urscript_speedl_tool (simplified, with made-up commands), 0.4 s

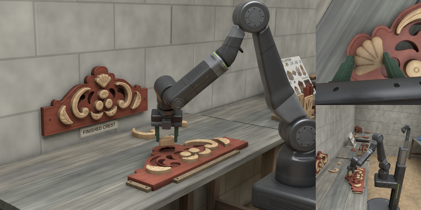R 37 463 1552, 2 92 40, 100 0 -5, 56. Base. Camera 533, 0 21 98, 100 -1 0

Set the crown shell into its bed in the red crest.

speedl(in_tool([0.004, 0.002, 0.001, 0.00, 0.00, 0.00]), a=5)
rq_move(148)
set_base([0.000, 0.000, 0.000])
